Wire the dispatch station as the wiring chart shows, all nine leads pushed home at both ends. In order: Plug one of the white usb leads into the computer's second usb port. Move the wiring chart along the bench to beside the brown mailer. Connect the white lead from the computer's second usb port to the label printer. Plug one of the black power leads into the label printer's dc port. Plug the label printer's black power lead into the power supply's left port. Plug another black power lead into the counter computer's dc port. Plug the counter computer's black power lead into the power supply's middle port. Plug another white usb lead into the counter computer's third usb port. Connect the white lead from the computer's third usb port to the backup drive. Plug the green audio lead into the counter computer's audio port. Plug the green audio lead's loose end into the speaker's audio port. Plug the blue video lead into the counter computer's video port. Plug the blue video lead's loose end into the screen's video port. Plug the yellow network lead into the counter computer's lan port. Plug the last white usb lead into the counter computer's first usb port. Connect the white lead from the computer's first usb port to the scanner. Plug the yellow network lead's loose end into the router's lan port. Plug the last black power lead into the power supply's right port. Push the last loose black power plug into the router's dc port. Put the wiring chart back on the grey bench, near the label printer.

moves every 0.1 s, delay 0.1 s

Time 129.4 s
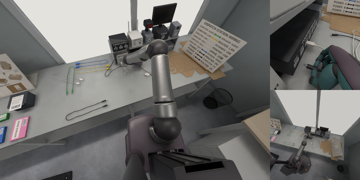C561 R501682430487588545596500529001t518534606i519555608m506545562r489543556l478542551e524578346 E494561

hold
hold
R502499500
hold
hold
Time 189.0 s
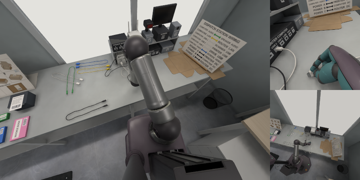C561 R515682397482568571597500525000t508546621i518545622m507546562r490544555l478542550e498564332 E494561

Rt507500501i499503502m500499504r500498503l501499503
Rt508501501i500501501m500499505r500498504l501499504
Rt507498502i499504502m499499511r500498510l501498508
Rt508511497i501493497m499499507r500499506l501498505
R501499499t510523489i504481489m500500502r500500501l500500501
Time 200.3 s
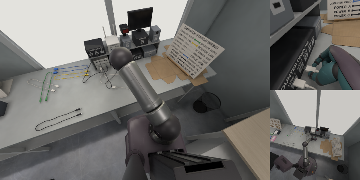C561 R481677427479574563595500532004t517533624i516560625m507545562r490543556l478542551e483574328 E494561

R499499505501502501500
R500499504500504501500
R500499503
Rt502515495i502486495
R500500501500501500500t503517494i503483494
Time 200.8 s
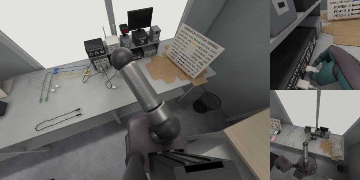C561 R480677428480574564596500529004t515533624i516560625m507545562r490543556l478542551e484575330 E494561

Rt504520494i504481493
Rt504522492i504479491
Rt504524491i503476490
Rt505524490i503474488
hold
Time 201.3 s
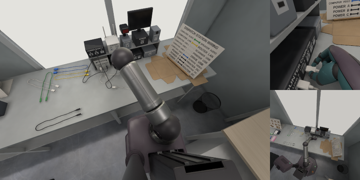C561 R480678428481574564596500528003t516535624i521560626m507545562r490543556l478542551e483576330 E494561

hold
hold
Rt506525490i505476489
Rt506526490i505475489
R500498502t506533484i507468483
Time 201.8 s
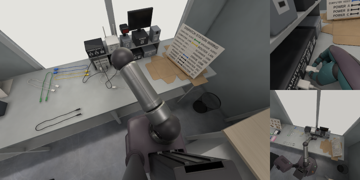C561 R480678428481574564596500529003t516534624i516560625m507545562r490543556l478542551e484576330 E494561

R499497504t506535483i507467482
R499497505
hold
R499498504
hold
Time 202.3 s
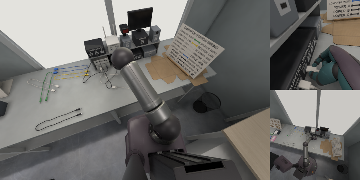C561 R480677429481574564596500528003t515535624i516560625m507545562r490543556l478542551e484576330 E494561

hold
R499499504
hold
R498500506
R497499507
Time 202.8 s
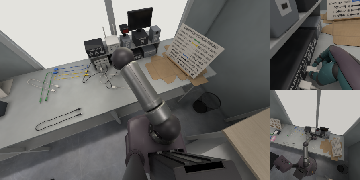C561 R480677429481575564596500528002t515535624i516560625m507545562r490543556l478542551e484576331 E494561

R496499508
R495499509t510534483
R496500508
hold
hold
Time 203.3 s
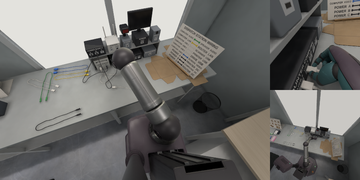C561 R479677431481575564596500528002t514535624i516560625m507545562r490543556l478542551e484577332 E494561

hold
R502499501t505534483i507466482e496500497
R505499497
R506499496
hold
hold
